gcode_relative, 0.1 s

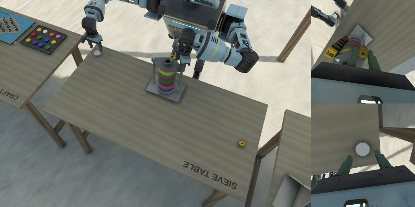R 367 -559 58, 0 0 -100, 0 -100 0, 66. L 443 86 258, 0 0 -100, 87 49 0, 29. Base. Camera 1266 298 1241, -48 -21 -85, -42 91 1

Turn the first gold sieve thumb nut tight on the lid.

T2 G91 G1 X0.0 Y0.0 Z0.0 A0.1 B-0.2 C8.6 S40.0
